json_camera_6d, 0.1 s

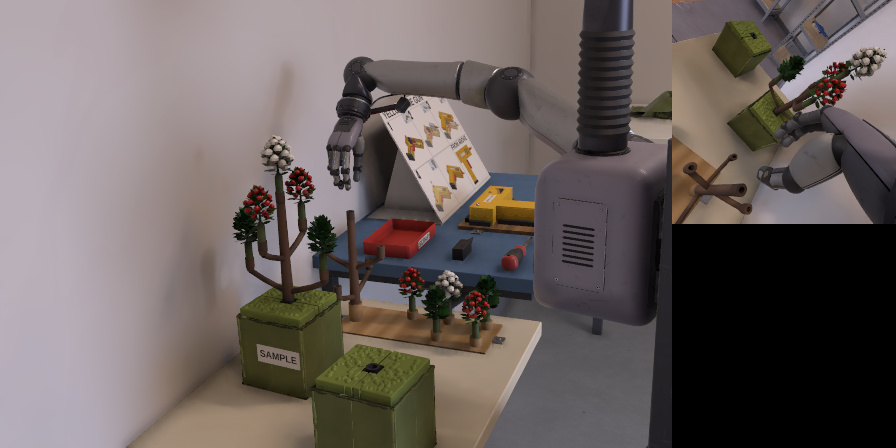R 27 -81 1542, 7 94 33, -47 32 -82, 36, tips 13 15 104, 20 64 105, 5 64 105, -8 34 55. Base. Camera 705, -6 -95 -31
{"arm": {"position": [0.027, -0.081, 1.542], "rotation": [0.882, 0.097, -0.461, -0.467, 0.321, -0.824], "gripper": 0.036, "thumb": [0.013, 0.015, 0.104], "index": [0.020, 0.064, 0.105], "middle": [0.005, 0.064, 0.105], "ring": [-0.008, 0.034, 0.055]}, "base": [0.000, 0.000, 0.000]}

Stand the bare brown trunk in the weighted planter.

{"arm": {"position": [0.026, -0.050, 1.588], "rotation": [0.793, 0.146, -0.592, -0.607, 0.283, -0.743], "gripper": 0.036, "thumb": [0.013, 0.015, 0.104], "index": [0.020, 0.064, 0.105], "middle": [0.005, 0.064, 0.105], "ring": [-0.008, 0.034, 0.055]}, "base": [0.000, 0.000, 0.000]}
